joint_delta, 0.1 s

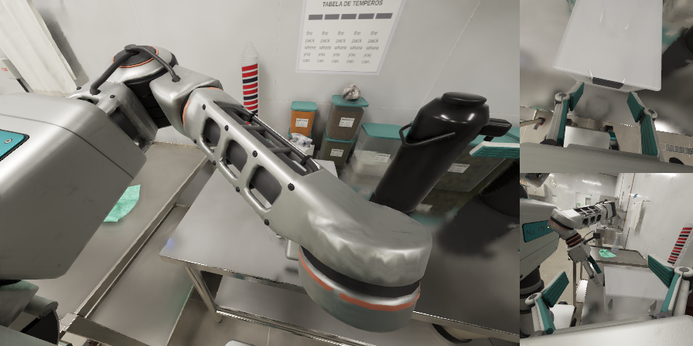R joints 26 35 28 123 -88 112 -83, 384 -272 316, 7 100 -7, 94 -4 35, 144. L joints 114 -3 -92 126 -145 122 86, 385 -41 136, 57 0 -82, 0 -100 0, 86. Torso joints 248. Camera 150 17 486, 77 16 -62, 20 -98 0

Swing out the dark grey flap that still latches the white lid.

R499500500500500500500500 L493501468503483476521500
